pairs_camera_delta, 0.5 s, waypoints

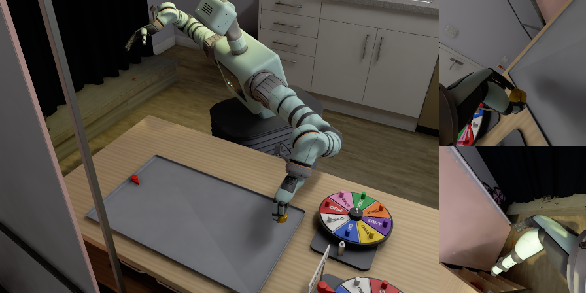R -355 -424 1724, -26 86 -45, -83 4 55, 81, tips 13 -10 103, 18 89 104, 3 90 105. L 160 178 1072, 1 81 59, 53 -50 69, 16, tips 13 -20 104, 13 -59 105, 5 -37 53. Base. Camera 881, -2 -81 -59

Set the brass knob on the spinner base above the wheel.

R: position x=+0 y=+0 z=+0 | L: position x=+162 y=-32 z=+28 rotation rx=+0.1 ry=-8.2 rz=-6.2 grip=-15 thumb thumb_x=+1 thumb_y=-13 thumb_z=-3 index index_x=+1 index_y=+11 index_z=-3 middle middle_x=+0 middle_y=+0 middle_z=+1 | base forward=+0 left=+0 turn_left=+0.0
